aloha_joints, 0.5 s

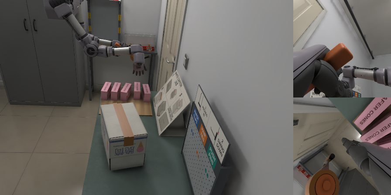R joints 28 3 71 55 -95 85, 554 -90 1089, -11 99 -2, 17 0 -99, 29, tips 55 104 74, 30 143 97, 5 153 102, -20 145 98, -44 122 86. L joints -1 -4 84 121 -74 -70, 410 -31 1153, 2 -100 0, -52 -1 -85, 6, tips 15 -10 124, 20 -34 77, 5 -29 77, -10 -24 73, -24 -26 76. Torso joints 694. Base. Camera 492 -1722 1803, 8 84 -53, 100 -4 8
[-0.009, -0.061, 1.464, 2.119, -1.294, -1.229, 0.07, 0.015, -0.010, 0.124, 0.020, -0.034, 0.077, 0.005, -0.029, 0.077, -0.010, -0.024, 0.073, -0.024, -0.026, 0.076, 0.484, 0.051, 1.240, 0.968, -1.663, 1.478, 0.30, 0.055, 0.104, 0.074, 0.030, 0.143, 0.097, 0.005, 0.153, 0.102, -0.020, 0.145, 0.098, -0.044, 0.122, 0.086, 0.694, 0.000, 0.000, 0.000]

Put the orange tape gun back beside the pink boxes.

[0.154, -0.065, 1.236, 2.134, -1.351, -1.323, 0.07, 0.015, -0.010, 0.124, 0.020, -0.033, 0.074, 0.005, -0.030, 0.070, -0.010, -0.026, 0.068, -0.024, -0.026, 0.073, 0.662, 0.031, 0.962, 0.956, -1.703, 1.732, 0.29, 0.055, 0.104, 0.074, 0.030, 0.143, 0.097, 0.005, 0.153, 0.102, -0.020, 0.144, 0.099, -0.044, 0.122, 0.085, 0.694, 0.000, 0.000, 0.000]
